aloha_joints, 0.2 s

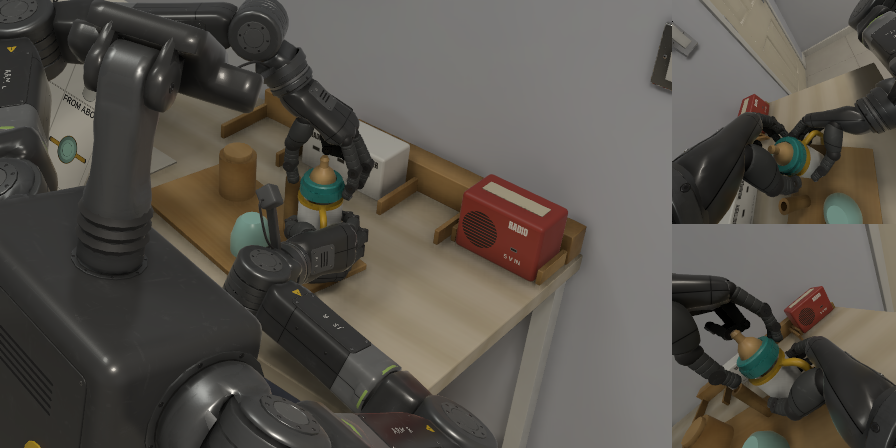R joints 66 -1 -84 102 -16 -83 154, 495 208 75, 51 80 -31, 84 -54 0, 51, tips 15 13 124, 21 78 126, 4 80 125, -13 80 121, -27 75 109. L joints 116 61 -94 107 106 -62 -10, 494 209 141, -1 2 -100, -57 82 2, 62, tips 15 -9 124, 24 -85 125, 6 -85 125, -10 -40 66, -22 -39 59. Torso joints 179. Base. Camera -353 -722 957, 56 59 -57, 76 -65 7
[2.032, 1.068, -1.649, 1.872, 1.859, -1.083, -0.178, 0.64, 0.015, -0.009, 0.124, 0.024, -0.085, 0.125, 0.006, -0.085, 0.125, -0.010, -0.040, 0.066, -0.022, -0.039, 0.059, 1.150, -0.026, -1.474, 1.787, -0.284, -1.451, 2.696, 0.53, 0.015, 0.013, 0.124, 0.021, 0.078, 0.126, 0.004, 0.080, 0.125, -0.013, 0.080, 0.121, -0.027, 0.075, 0.109, 0.179, 0.000, 0.000, 0.000]

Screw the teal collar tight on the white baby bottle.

[2.129, 1.073, -1.742, 2.022, 1.543, -1.075, 0.449, 0.64, 0.015, -0.008, 0.124, 0.024, -0.085, 0.125, 0.007, -0.085, 0.125, -0.010, -0.040, 0.066, -0.022, -0.039, 0.059, 1.149, -0.025, -1.474, 1.786, -0.284, -1.449, 2.697, 0.38, 0.017, 0.042, 0.118, 0.020, 0.064, 0.123, 0.005, 0.068, 0.122, -0.012, 0.077, 0.121, -0.027, 0.075, 0.109, 0.179, 0.000, 0.000, 0.000]
